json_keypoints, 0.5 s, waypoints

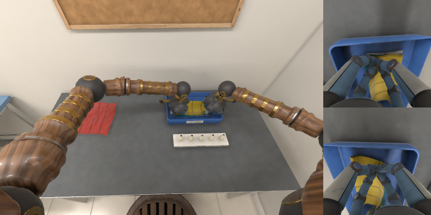R 688 -324 868, 26 1 -97, -69 70 -18, 4, tips 0 -13 177, 12 1 177, 2 10 176, -11 -3 176. L 690 -105 864, 26 1 -97, 67 72 19, 0, tips 0 4 178, 13 -1 177, -1 -13 177, -13 0 178. Base. Head 0 52. Camera 113 -3 1640, 61 0 -79, 0 -100 0
{"right": {"points": [657.5, -324.7, 984.3, 696.5, -332.0, 870.4, 680.0, -315.5, 866.2], "thumb": [0.0, -13.1, 176.7], "index": [12.0, 0.9, 176.6], "middle": [1.7, 10.2, 175.9], "ring": [-10.9, -3.1, 175.9]}, "left": {"points": [658.9, -105.6, 979.5, 696.7, -97.7, 865.5, 683.2, -112.0, 861.7], "thumb": [0.0, 4.1, 178.3], "index": [12.9, -0.6, 177.4], "middle": [-0.8, -13.3, 176.8], "ring": [-13.0, -0.5, 178.0]}, "base": [0.0, 0.0, 0.000], "head": [0.002, 0.909]}

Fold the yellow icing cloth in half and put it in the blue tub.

{"right": {"points": [656.3, -324.7, 981.0, 694.0, -330.7, 866.8, 680.1, -316.8, 863.2], "thumb": [0.0, -7.6, 173.2], "index": [2.0, -0.1, 169.6], "middle": [-0.3, 2.2, 169.9], "ring": [-2.9, -0.1, 169.9]}, "left": {"points": [657.7, -105.5, 976.6, 695.6, -97.5, 862.5, 682.1, -111.8, 858.8], "thumb": [0.0, -1.4, 172.3], "index": [-0.1, 0.4, 169.4], "middle": [0.2, -0.3, 169.8], "ring": [1.4, -0.5, 169.0]}}
